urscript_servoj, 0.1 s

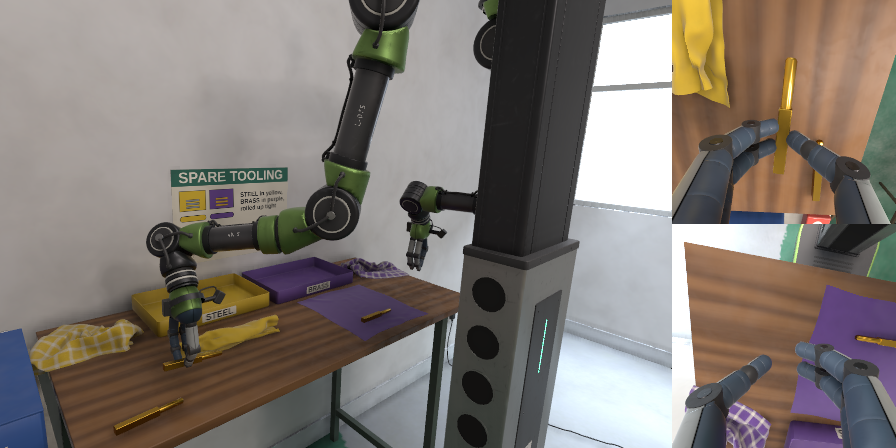R joints -10 -27 116 -40 -86 -93, 304 -250 963, 0 0 -100, -26 97 0, 25, tips 0 -21 145, 12 20 146, -12 20 147. L joints 42 5 76 -29 -109 -47, 313 502 900, 1 1 -100, -100 4 -1, 7, tips 0 11 144, 12 -13 146, -12 -14 146. Torso joints 839. Base. Camera -430 777 1344, 73 -66 -21, -66 -75 4
servoj([-0.1825, -0.4645, 2.0219, -0.6947, -1.5056, -1.6229]) # right
rq_move(205) # right
set_thumb([0.000, -0.021, 0.145]) # right
set_index([0.012, 0.020, 0.146]) # right
set_middle([-0.012, 0.020, 0.147]) # right
servoj([0.7400, 0.0944, 1.3318, -0.5017, -1.9039, -0.8235]) # left
rq_move(240) # left
set_thumb([0.000, 0.011, 0.144]) # left
set_index([0.012, -0.013, 0.146]) # left
set_middle([-0.012, -0.014, 0.146]) # left
set_torso([0.839])
set_base([0.000, 0.000, 0.0000])

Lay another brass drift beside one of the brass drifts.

servoj([0.6038, -0.0609, 1.5206, -0.4268, -1.9551, -0.6790]) # left
rq_move(255) # left
set_thumb([0.000, -0.012, 0.132]) # left
set_index([0.012, 0.008, 0.137]) # left
set_middle([-0.012, 0.005, 0.137]) # left
